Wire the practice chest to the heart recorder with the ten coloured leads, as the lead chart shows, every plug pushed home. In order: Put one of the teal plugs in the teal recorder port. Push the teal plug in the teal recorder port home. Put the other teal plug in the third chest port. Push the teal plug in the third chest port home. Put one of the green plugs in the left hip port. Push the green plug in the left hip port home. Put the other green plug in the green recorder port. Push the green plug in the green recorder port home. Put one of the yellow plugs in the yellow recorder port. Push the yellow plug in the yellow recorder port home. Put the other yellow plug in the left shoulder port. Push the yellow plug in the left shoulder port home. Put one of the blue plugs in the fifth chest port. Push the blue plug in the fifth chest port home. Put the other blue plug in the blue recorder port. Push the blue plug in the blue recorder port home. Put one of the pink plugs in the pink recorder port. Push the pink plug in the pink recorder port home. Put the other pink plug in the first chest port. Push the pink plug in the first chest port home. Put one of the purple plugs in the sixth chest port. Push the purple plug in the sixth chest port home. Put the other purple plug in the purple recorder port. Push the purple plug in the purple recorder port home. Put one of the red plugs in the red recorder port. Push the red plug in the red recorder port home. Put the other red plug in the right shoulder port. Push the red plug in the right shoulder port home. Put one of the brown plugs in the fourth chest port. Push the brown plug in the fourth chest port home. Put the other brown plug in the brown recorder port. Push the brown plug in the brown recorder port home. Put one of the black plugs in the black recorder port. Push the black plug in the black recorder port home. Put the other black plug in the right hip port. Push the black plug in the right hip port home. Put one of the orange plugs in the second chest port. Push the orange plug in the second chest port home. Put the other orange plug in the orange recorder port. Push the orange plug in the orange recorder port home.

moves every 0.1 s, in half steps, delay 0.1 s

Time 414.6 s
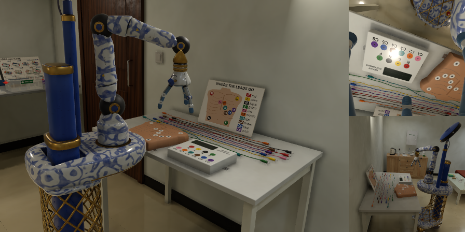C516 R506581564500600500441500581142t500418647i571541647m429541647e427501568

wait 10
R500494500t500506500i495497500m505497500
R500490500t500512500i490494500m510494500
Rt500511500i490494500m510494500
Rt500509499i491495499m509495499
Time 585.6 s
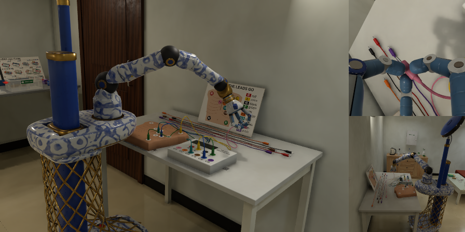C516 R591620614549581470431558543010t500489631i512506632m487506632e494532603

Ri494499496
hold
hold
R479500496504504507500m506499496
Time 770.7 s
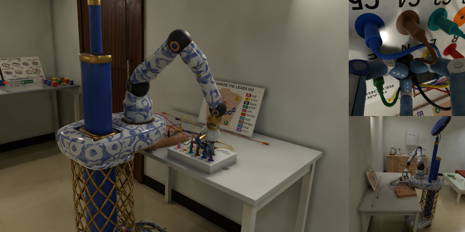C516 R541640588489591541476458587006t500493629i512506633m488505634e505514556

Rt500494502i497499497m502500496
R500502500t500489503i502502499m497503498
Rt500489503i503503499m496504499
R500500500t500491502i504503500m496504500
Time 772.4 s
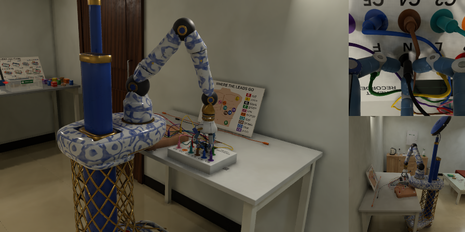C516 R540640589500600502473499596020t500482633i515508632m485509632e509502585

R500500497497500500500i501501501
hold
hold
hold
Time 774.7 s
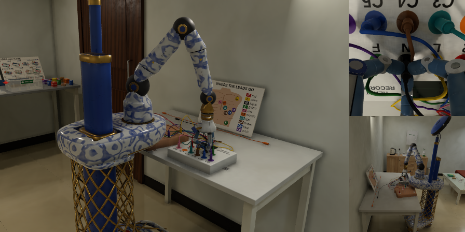C516 R540640589500600500473501596007t500488632i509505632m490507633e509501590

R500504500
R500508500
R500512500i483491486m518489485
R500514500t500515489i481490483m520488482
R500516500t500517488i480489481m522487480
R500518500t500517487i479488480m523486479
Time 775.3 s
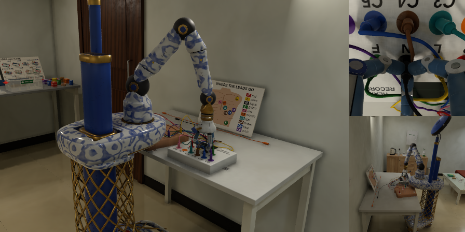C516 R540640589501600499473501596007t500488632i509505632m490507632e510502590

R500514500
R500512500
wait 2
R500508500t500511492i485492487m516490486
R500504500t500501497i497499496m504497495
Rt500493501i507504501m494502500
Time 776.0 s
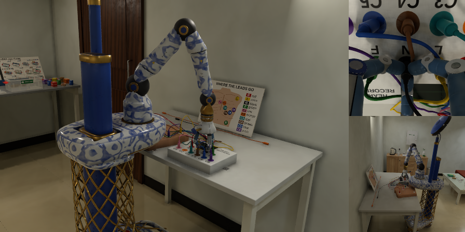C516 R540641589501600500473501596007t500488632i509505632m490507632e511502589

Rt500491501i508505501m492503500
R500500500t500491502i509506503m491504502
Rt500496501i507505502m493504502
Rt500499500i505504501
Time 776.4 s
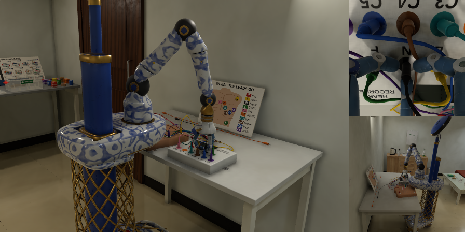C516 R540642589500600500473501596024t500479633i517509632m483510632e511503589

Rt500501500
hold
Rt500502499i500500499m501500499
Rt500505497i494496496m507497496
R500498500t500509496i489493494m512494493
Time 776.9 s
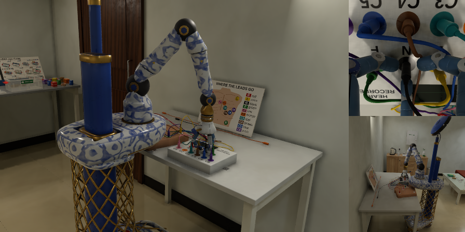C516 R540642589500600500473501596028t500480633i520512632m480511633e511503589

R500478500t500499501i500500501m501499501
R500454500500502500500t500498501i501501502m499500501
R501432493497512500500t500494503i504503504m495503504
R503420492496524499500t500497501
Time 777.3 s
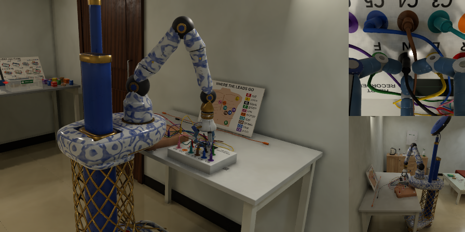C516 R540637589500600499474501597019t500483632i516509631m486508631e507499590

R500428520494532500500
R492446552494538500500t500504500i498499500m502499500
R489464578493542501500t500506500i496498500m504497500
R486478592493542501500
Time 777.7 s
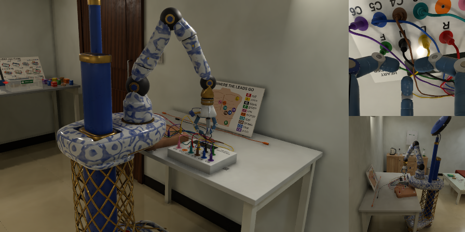C516 R539622593501600495496505600023t500481633i517510633m484510633e494491597

R485490596493540501500t500500499i499500500m500499500
R483498597491540503500t500502499i497498498m503498498
R485502599493542504500t500501500i498499500m501499500
R485500599494542503500t500501500i497498499m503499499
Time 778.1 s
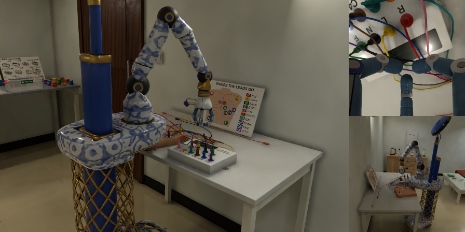C516 R536619610498599490523511597015t500485632i514508632m486508632e492490609

R483500597494542503500t500503498i495497497m506497497
R483500597496542504500t500500501i500500501m500500501
R486502597494542506500
R486500597494542506500m497502502
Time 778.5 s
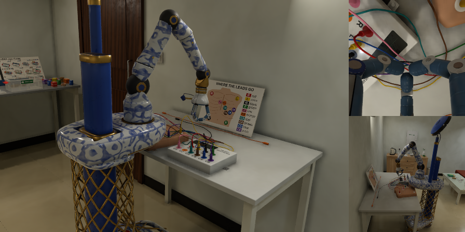C516 R532619632492599485552517584007t500487631i510506630m491505630e494493620

R486500597497540506500t500499500
R485500596497540506500
R485502596497542506500
R485502596499542507500
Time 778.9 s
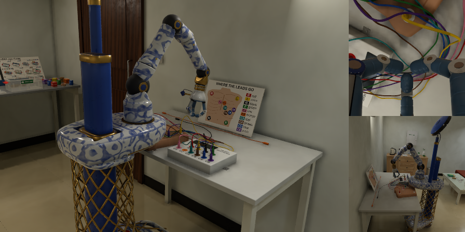C516 R528619656482597485576524560012t500486633i512507633m488507632e497498631

R485500596499540507500
R486500595499540507500
R483500595500542508500
R483500595500542508500
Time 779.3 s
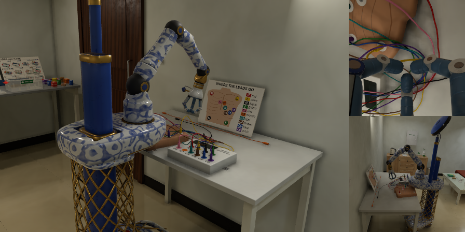C516 R525619677473596489589530534012t500486632i512507633m488507632e499504641

R486500595501542507500
R486502595501542507500
R486506592503542509500
R485512590503542509500
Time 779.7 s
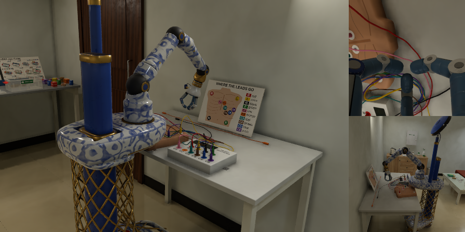C516 R521619698465594497593535504012t500486632i512507633m488507632e501512650

R486520589504542507500
R488530588504542507500
R489538583506542506500
R489546580507542507500
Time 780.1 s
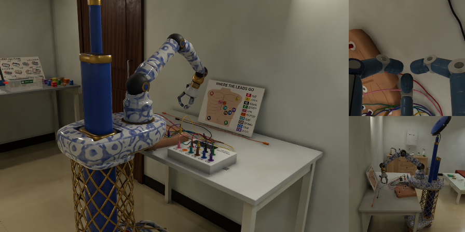C516 R518622715460591508589540479012t500486632i512507633m488507632e502521658

R488550579507542507500
R489552578507540504500
R491548573507538504500
R492542564507534504500
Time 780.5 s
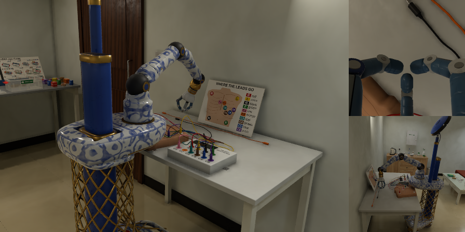C516 R514633736460589524574546452012t500486632i512507633m488507633e502532665

R495534549507528501500
R495524535506520500500
R498512518504512499500
hold
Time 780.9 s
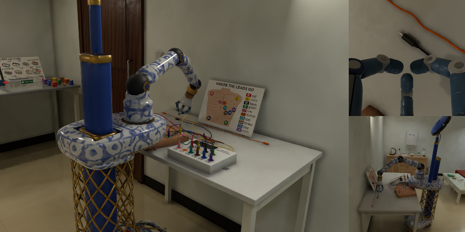C516 R512640747463587534562550440012t500486632i512507633m488507633e501539669

hold
hold
hold
hold
R494512514500498500500
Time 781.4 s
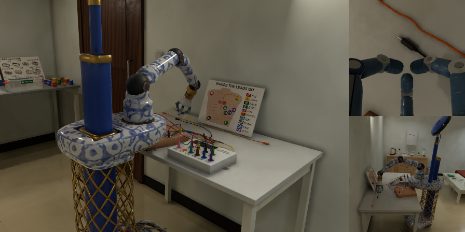C516 R512641748465586536561550438012t500486632i512507633m488507633e501539669

R484524530500496500500
R478534541500496500500
R478536541500496500500
R486530525
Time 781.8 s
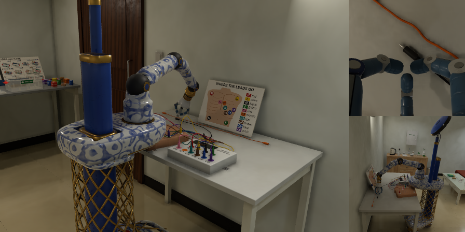C516 R509646754464587535562550439012t500486632i512507633m488507633e499546673

R494522511
R499518501
R500516500
R500510497
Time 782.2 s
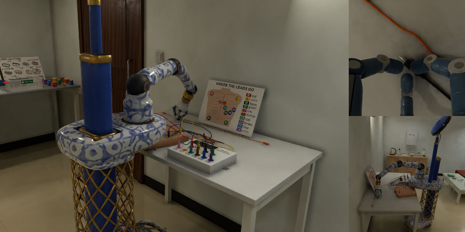C516 R507652757464587534562550440012t500486632i512507633m488507633e498553675

R497504494
R490502487
R483502483t500497500i502503500m498502500
R487502487503500503500t500494500i505506500m494504500
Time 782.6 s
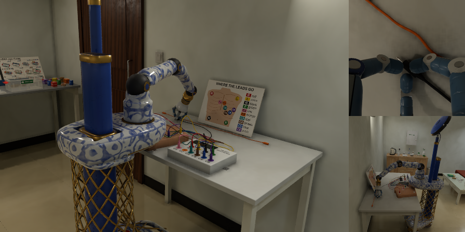C516 R507653756464587535562550440012t500486632i513506632m488507632e499552675

R497502494504500504500i506506500m494504500
R504500499506500506500i504503500m496502500
R501502499504500507500i501500500m499501500
R500502497504500507500
